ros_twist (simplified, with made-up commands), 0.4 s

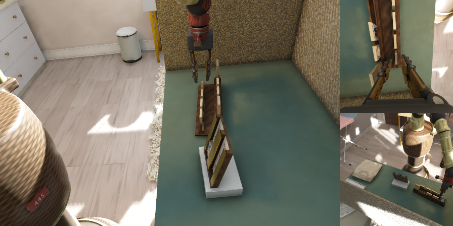R 424 655 93, 0 0 -100, -97 -26 0, 30. Camera 691 -162 632, -36 68 -64, 92 37 -12

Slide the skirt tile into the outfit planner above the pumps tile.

twist: {linear: {x: 0.002, y: 0.000, z: -0.021}, angular: {x: 0.01, y: 0.00, z: 0.00}}
gripper: {position: 0.030}
